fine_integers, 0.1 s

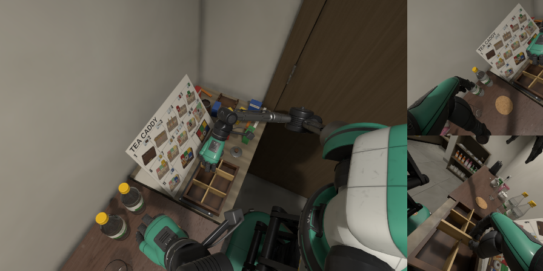R 444 -110 88, 0 6 -100, 4 100 6, 2, tips 15 37 124, 24 54 125, 7 54 125, -10 41 60, -22 40 55. L 429 205 311, 0 0 -100, -96 27 0, 96, tips 15 12 123, 21 -106 124, 4 -106 125, -13 -107 122, -28 -104 102. Base. Camera 346 254 848, 21 -53 -82, -90 -42 4
44424,-11038,8809,629,31370,915,205,1550,3691,12392,2427,5359,12547,656,5433,12513,-1028,4123,6049,-2157,4041,5489,42923,20476,31076,-18943,25017,32,9600,1508,1200,12308,2109,-10567,12423,397,-10620,12530,-1254,-10690,12154,-2814,-10438,10222,0,0,0

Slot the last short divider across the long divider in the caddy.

44451,-11038,8572,623,31372,919,6,1657,4142,12254,2334,5087,12460,635,5305,12463,-1000,4100,6076,-2118,4034,5481,42906,20455,31100,-18943,25017,32,9600,1503,1196,12309,2111,-10564,12424,394,-10617,12530,-1257,-10692,12153,-2816,-10436,10223,2,14,1
